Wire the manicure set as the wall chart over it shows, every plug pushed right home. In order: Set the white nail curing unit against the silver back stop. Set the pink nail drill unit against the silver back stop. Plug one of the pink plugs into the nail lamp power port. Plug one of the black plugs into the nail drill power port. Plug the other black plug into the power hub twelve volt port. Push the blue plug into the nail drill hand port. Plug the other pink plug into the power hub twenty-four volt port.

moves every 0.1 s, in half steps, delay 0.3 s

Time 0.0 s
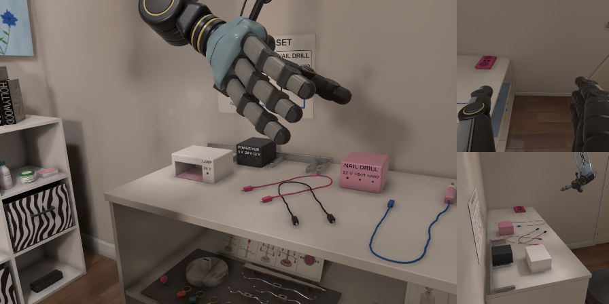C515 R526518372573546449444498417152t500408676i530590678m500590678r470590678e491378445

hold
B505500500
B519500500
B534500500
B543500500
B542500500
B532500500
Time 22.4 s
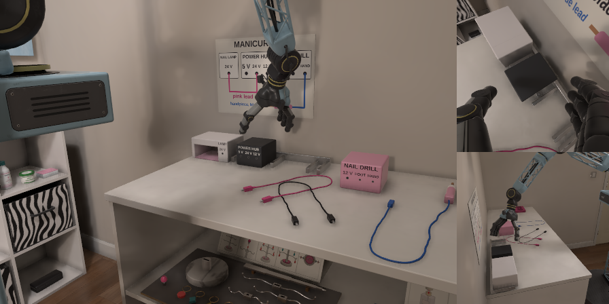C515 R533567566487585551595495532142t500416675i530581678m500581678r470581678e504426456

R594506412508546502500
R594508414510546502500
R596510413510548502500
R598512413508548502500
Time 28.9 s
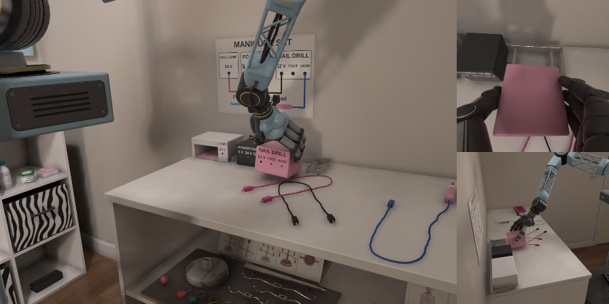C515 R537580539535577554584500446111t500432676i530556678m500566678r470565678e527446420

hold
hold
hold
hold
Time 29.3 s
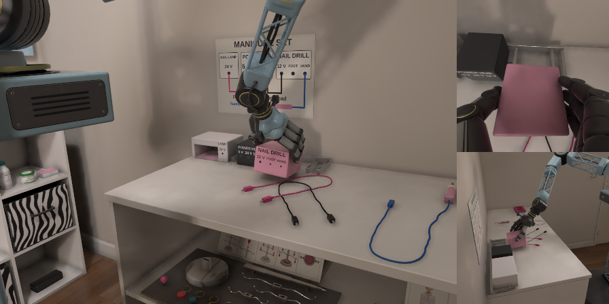C515 R537580539534577554585500447111t500432676i530556678m500566678r470565678e527446420

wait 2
R509492516
R522490535500498500500
R539490561500496500500
R549490573500496500500
R551490575500496500500
R544490566
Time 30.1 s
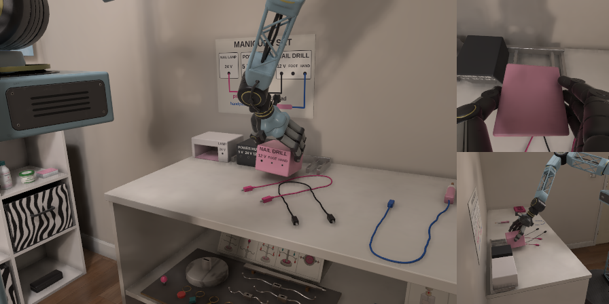C515 R541579546533577555585500448111t500432676i530556678m500566678r470565678e525445426

R532490547
R521490529
R510492512
hold
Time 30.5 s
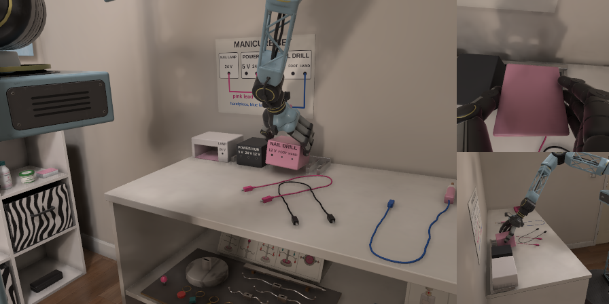C515 R550579559532577555586500450111t500432676i530556678m500566678r470565678e520444440

hold
hold
hold
R500496498
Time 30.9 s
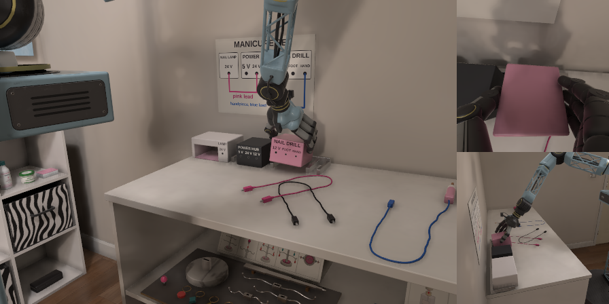C515 R552579562532577555586500449111t500432676i530556678m500566678r470565678e519444442

R500500498e505510497
R500502498498500498500
R498504498
R500504500500500500500
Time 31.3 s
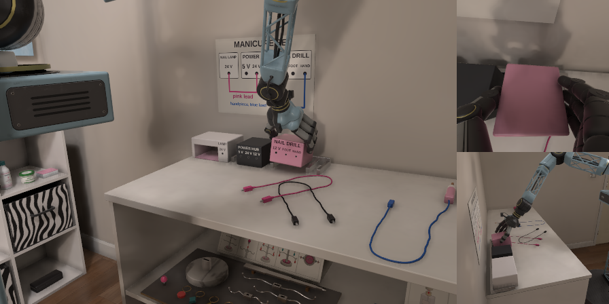C515 R552580562533577555586500449111t500432676i530556678m500566678r470565678e520445442

R498494498500500500500
hold
hold
hold
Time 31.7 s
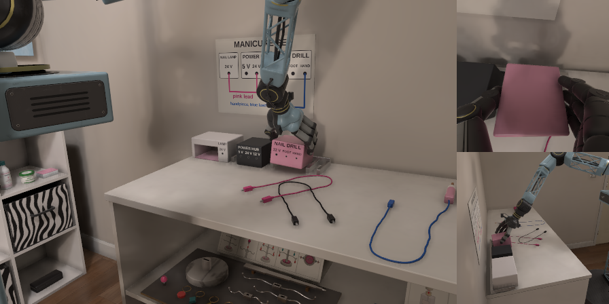C515 R552580562533577555587500450111t500432676i530557678m500566678r470565678e520446441

hold
hold
hold
R500498498
R500502498
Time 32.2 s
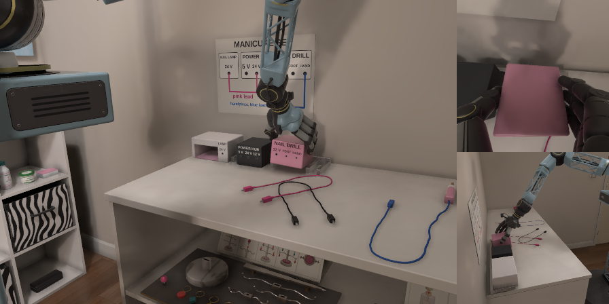C515 R552580562533577555586499450111t500432676i530557678m500566678r470565678e520446441

hold
hold
R498500500498502500500
hold
hold
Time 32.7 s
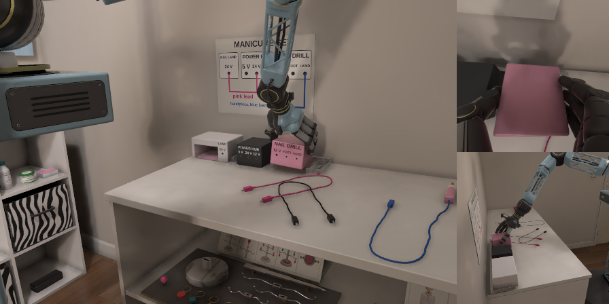C515 R552580561532576556587500450111t500432676i530557678m500566678r470565678e521447441

R500492500
R500486500
R500486500
hold
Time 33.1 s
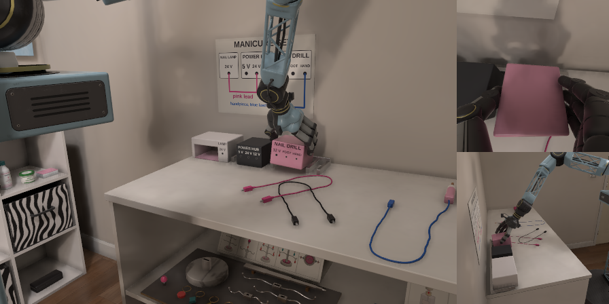C515 R552580562533577555586500449111t500432676i530557678m500566678r470565678e520447441

hold
R498492498
hold
hold
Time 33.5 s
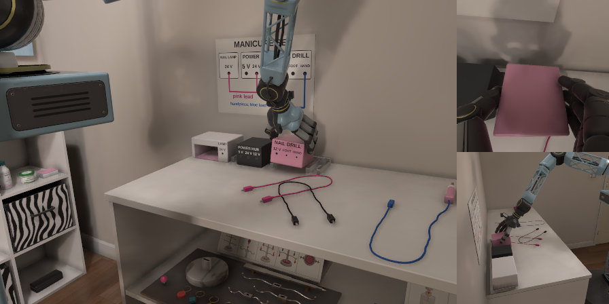C515 R552580562533577555586499449111t500432676i530557678m500566678r470565678e519445442

hold
R496492497
hold
hold
hold
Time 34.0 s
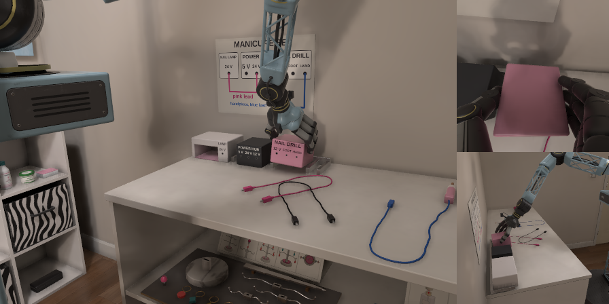C515 R552579562533577555586499449111t500432676i530557678m500566678r470565678e519445442

R500494498
R502494498
R505496497502500500500
R502498498
R500502498
R500504500
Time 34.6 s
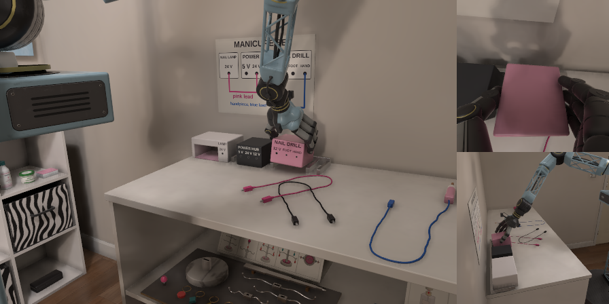C515 R552579562533577555586499449111t500432676i530557678m500566678r470565678e520445442

R498506500
R498494498
hold
hold
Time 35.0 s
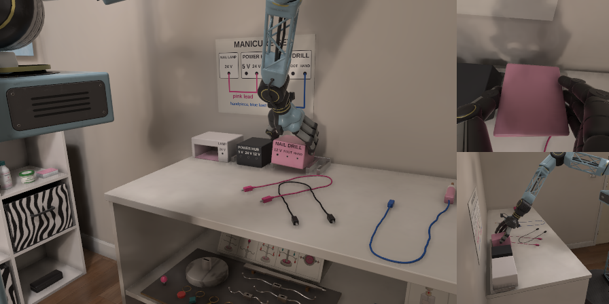C515 R553581562533576556586500449111t500432676i530557678m500566678r470565678e521447441

Rt500530500i500494500m500478501r500480501
hold
hold
hold
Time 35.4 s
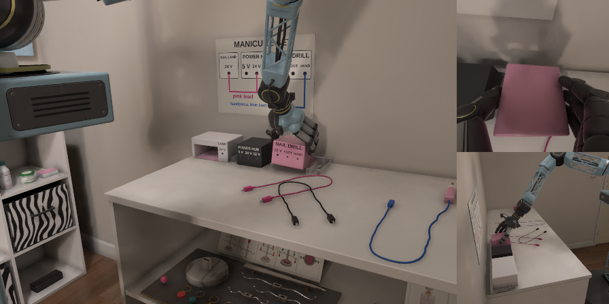C515 R553581562533576555586500449111t500432676i530557678m500566678r470565678e520447441

R498498498
R498502498
hold
hold
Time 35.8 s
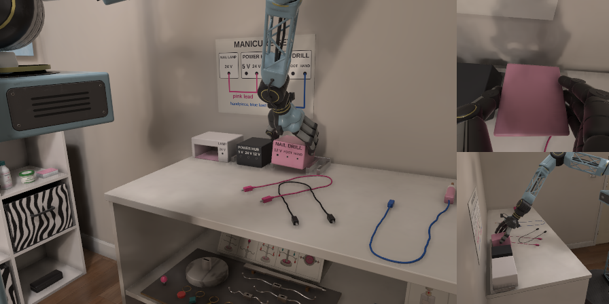C515 R553581562533577555586499449111t500432676i530557678m500567678r470566678e520447441

hold
R498486498
R498480498
R498480498
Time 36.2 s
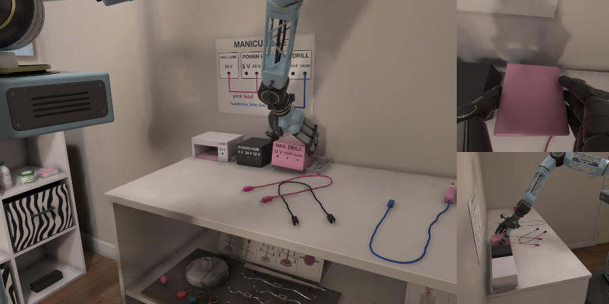C515 R553582562533577555586499449111t500432676i530557678m500567678r470566678e520448441

hold
hold
hold
hold
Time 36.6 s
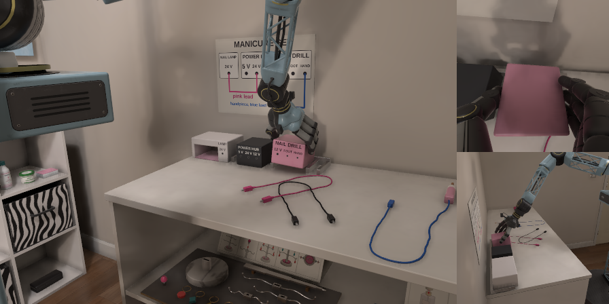C515 R553580562533577555586499449111t500432676i530557678m500567678r470566678e520446441

R494490499500498500500
R492490498
R492494498
R496502497
R500506500
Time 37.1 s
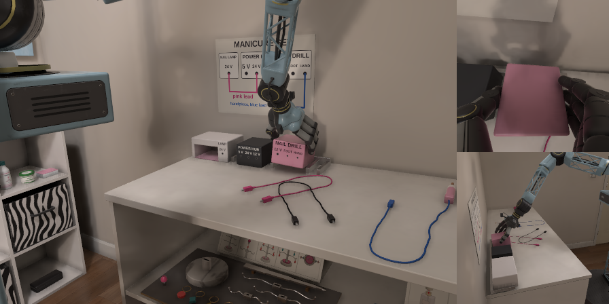C515 R552579562533577555587499450111t500432676i530557678m500567678r470566678e520445441

R502504500
R498494498
hold
R498492500
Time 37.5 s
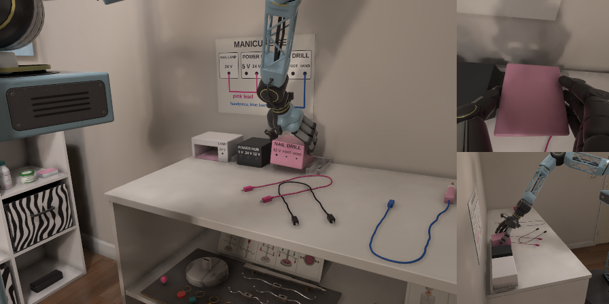C515 R552581562532576556587500450111t500432676i530557678m500567678r470566678e520447441

hold
hold
hold
R500498498
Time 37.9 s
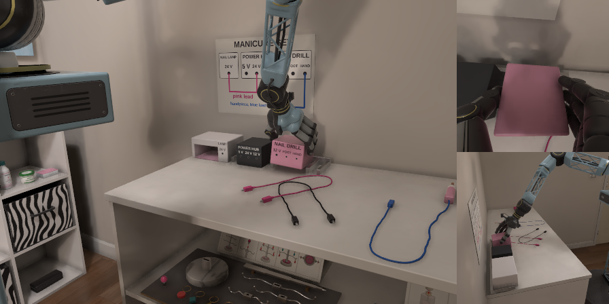C515 R552580562532577556587500450111t500432676i530557678m500567678r470566679e520446441

R500502498
R498502498
hold
hold
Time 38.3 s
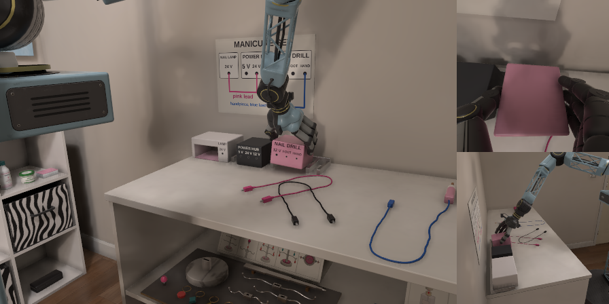C515 R552581562532576556587500450111t500432676i530557678m500567678r470566679e520447441

hold
R500492500
R500486500
R498486500
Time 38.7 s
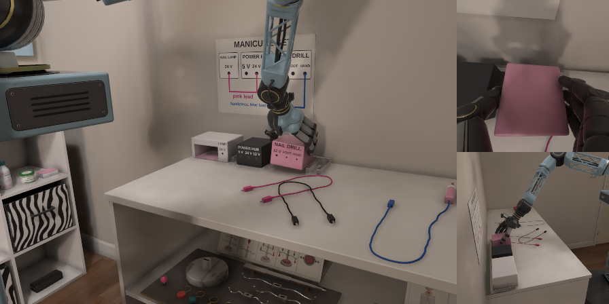C515 R552581562532576556587500450111t500432676i530557678m500567678r470566679e521447440

R498488500498500500500
hold
hold
hold
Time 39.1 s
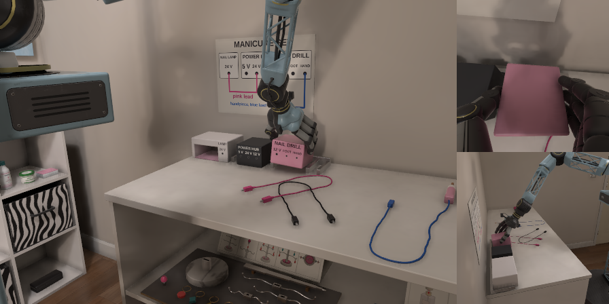C515 R552580562532577555587500450111t500432676i530557678m500567678r470566679e520445442

hold
R499492496
R501490494500502500500
R502492492
R501498496
R500504498
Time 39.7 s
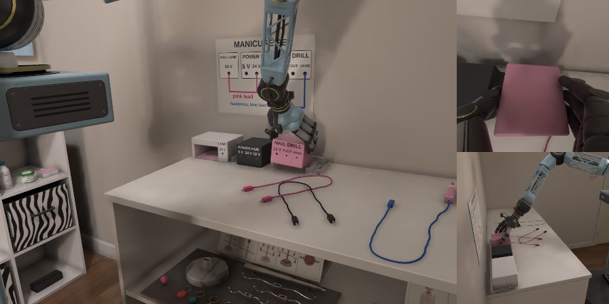C515 R552580562532577555587500450111t500432676i530557678m500567678r470566679e519445442

R500504500
R498504500
R498492498
hold
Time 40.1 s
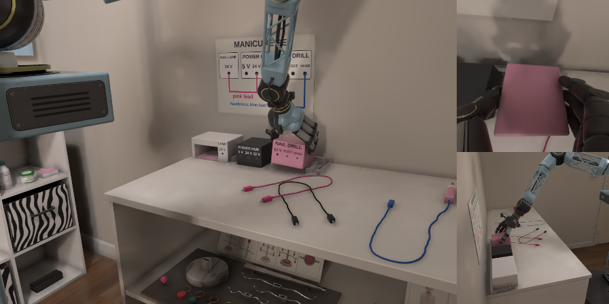C515 R553580562533577555586500449111t500432676i530557678m500567678r470566679e520446442

hold
hold
hold
hold
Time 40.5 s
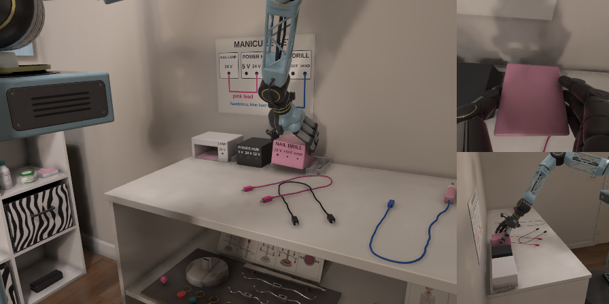C515 R553580561533577555586500449111t500432676i530557678m500567678r470566679e520446442

R498498498
R498502498
R496502497
hold
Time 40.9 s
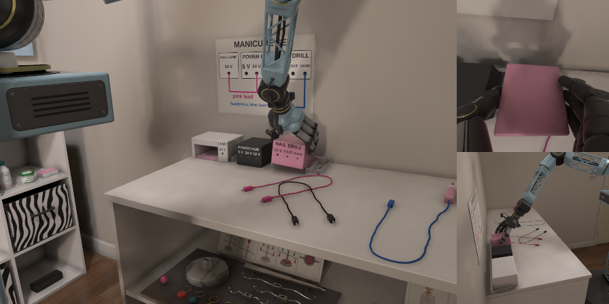C515 R553580561533577555586500449111t500432676i530557678m500567678r470566679e520446442

hold
hold
R498486500
R498478498
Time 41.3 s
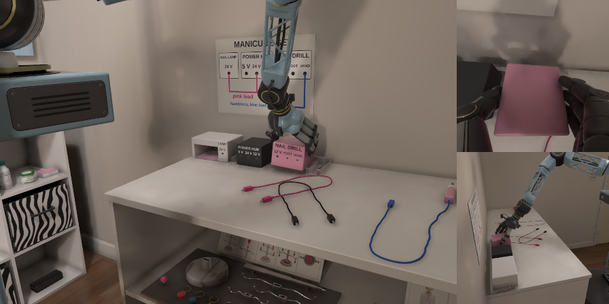C515 R553582561533577555586499449111t500432676i530557678m500567678r470566679e520447442

R498480498
R498488498
hold
hold
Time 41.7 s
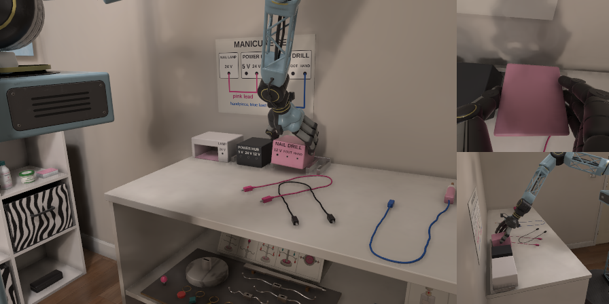C515 R553579561533577555586499449111t500432676i530557678m500567678r470566679e519445442

hold
hold
R496492499
R494490499
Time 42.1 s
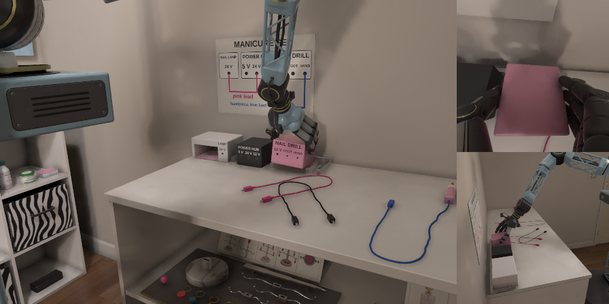C515 R553580562533577555586500449111t500432676i530557678m500567678r470566679e519445442

R494492501
R498498500
R500504500
R500506500
R498494498
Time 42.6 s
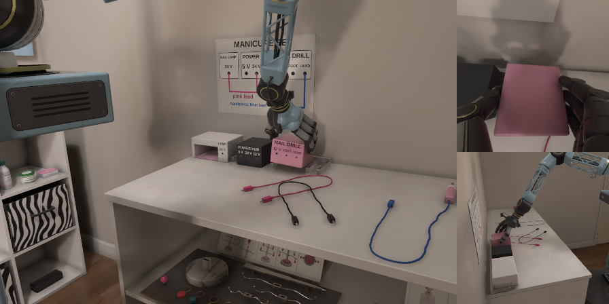C515 R552579562533577555586500449111t500432676i530557678m500567678r470566679e519445442

hold
hold
hold
hold
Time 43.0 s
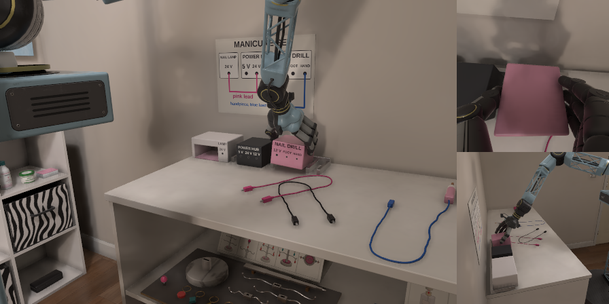C515 R552580562533577555586500449111t500432676i530557678m500567678r470566679e520446442

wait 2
R496498497
R496502497
R498502500
Rm500476500r500480499
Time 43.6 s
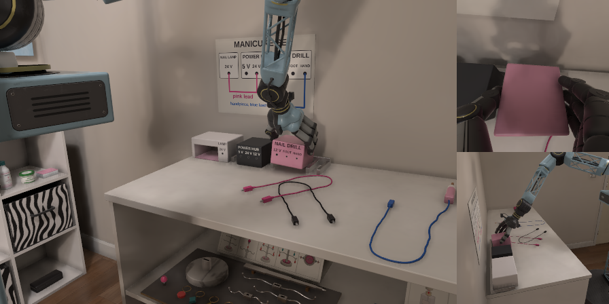C515 R552580562533577555586500449111t500432676i530557678m500567678r470566679e520446442

hold
hold
R494496497
R493492493
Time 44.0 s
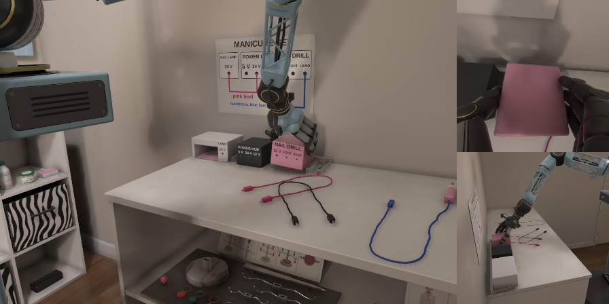C515 R552581562532576556586500449111t500432676i530557678m500567678r470566678e520447441

hold
hold
hold
R498494498
hold
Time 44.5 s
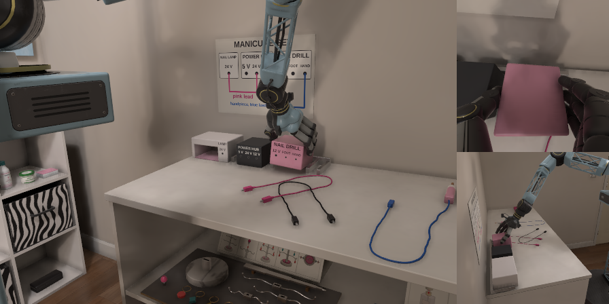C515 R551581561533576555586500449111t500432676i530557678m500567678r470566678e520446441

R497492493
R496488491
R494486489
R494488491498500500500
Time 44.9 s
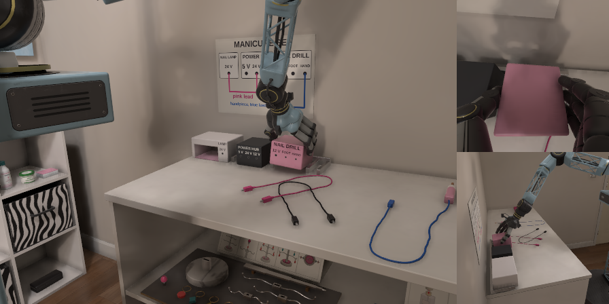C515 R551580561533577555586500449111t500432676i530557678m500566678r470565678e520446441

R495496495
R498502500
R500504500
R498494498
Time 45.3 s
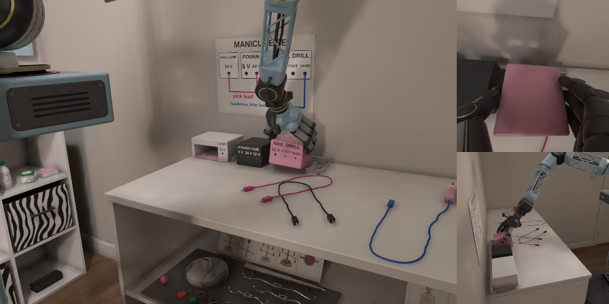C515 R550580559533577555586499449111t500432676i530557678m500566678r470565678e520444440

R498492498
hold
hold
hold
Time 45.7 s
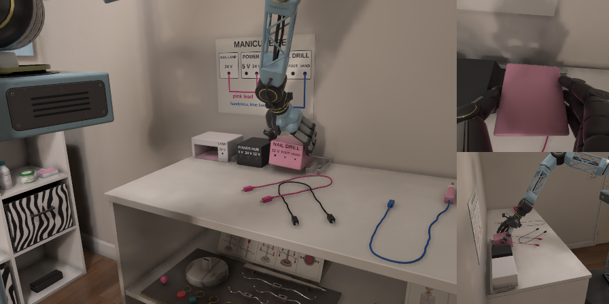C515 R551580559533577555586500449111t500432676i530557678m500566678r470565678e520445440

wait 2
R498498498
R498502498
R498504498
hold
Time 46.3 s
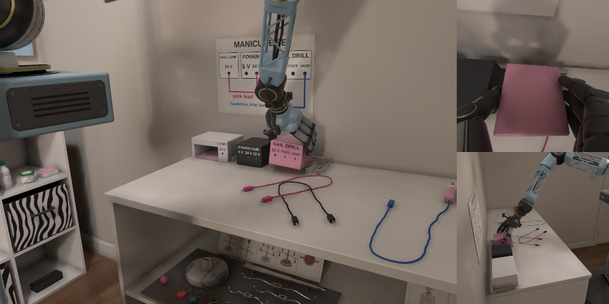C515 R551580559533577555586499449111t500432676i530557678m500566678r470565678e520445440

hold
hold
R500492502496500497500
R500486502
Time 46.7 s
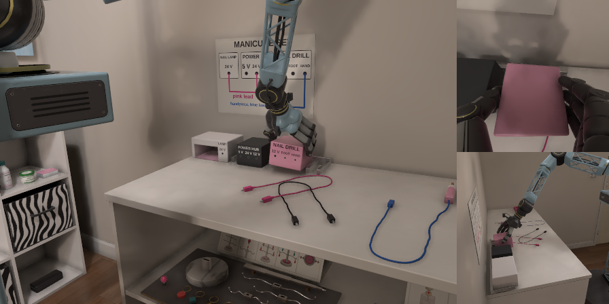C515 R551581559532577555586500449111t500432676i530557678m500567678r470565678e521446439

R500486500
R498488498
hold
R498492498
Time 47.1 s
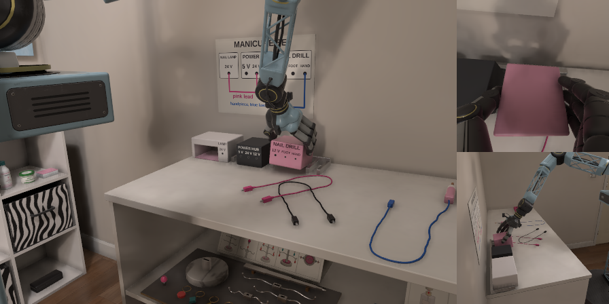C515 R551580560533577555586499449111t500432676i530557678m500566678r470565678e520444440

hold
R496494497501502496500
R496494499503502493500
R496494499503504493500
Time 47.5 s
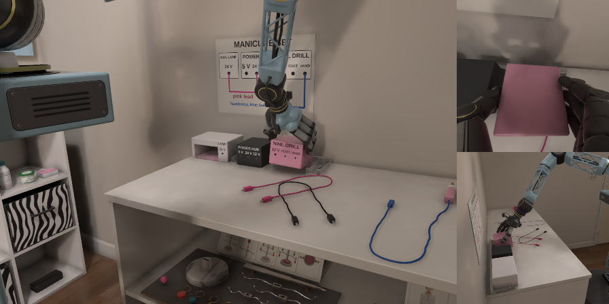C515 R551579559534577554586498449111t500432676i530557678m500566678r470565678e519443441

R496494499503504493500
R494494501504504491500
R496494501504504491500
R500498500503502494500
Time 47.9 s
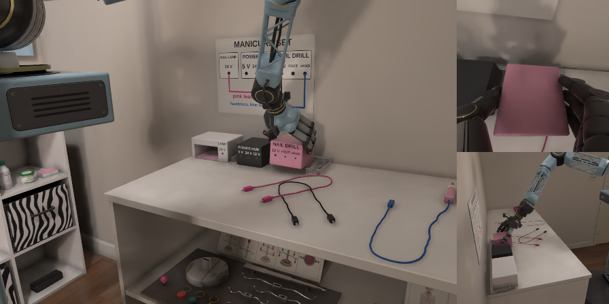C515 R550579560539574555585495447111t500432676i530557678m500566678r470565678e521447439

R500500502
R500504500
R500502500
R500502500
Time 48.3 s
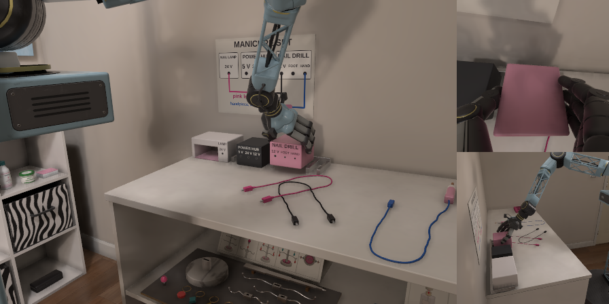C515 R550580560543571556584492446111t500432676i530557678m500566678r470565678e523451438

R500502502
R500504502
R500504502
R502502500
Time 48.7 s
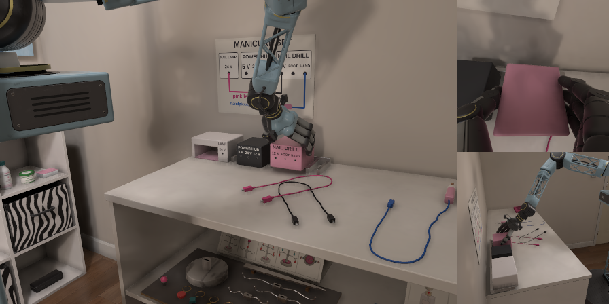C515 R551582561543571556584492446111t500432676i530557678m500566678r470565678e523453438

R502500500
R502498502
R501496504
R501494506
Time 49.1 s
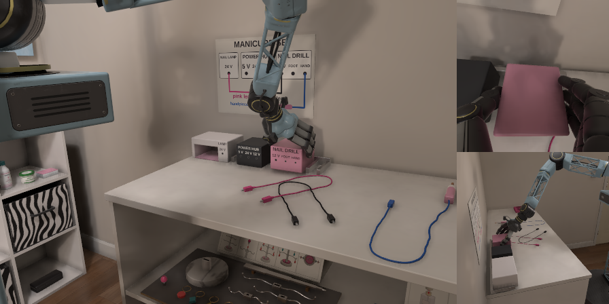C515 R551584561543571555584492446111t500432676i530557678m500566678r470565678e523454439

R501494504
R501494504
R503494505
R503494507
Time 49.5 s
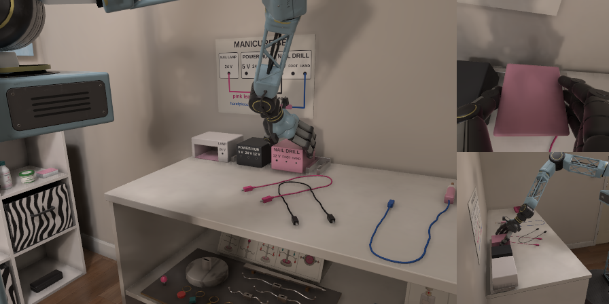C515 R552584563543571556584492446111t500432676i530557678m500566678r470565678e523455440

R501494504
R503494505
R505494507e504514499
R498494498e502504498
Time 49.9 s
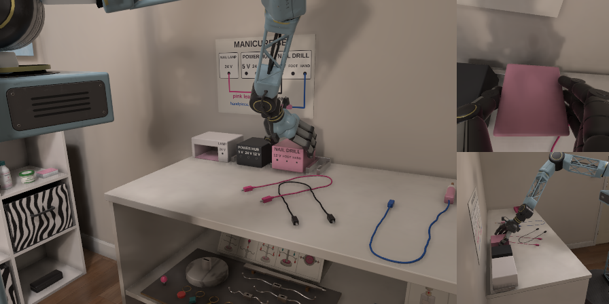C515 R553584564543572555584492446111t500432676i530557678m500566678r470565678e522455442

Re500498498
hold
hold
hold
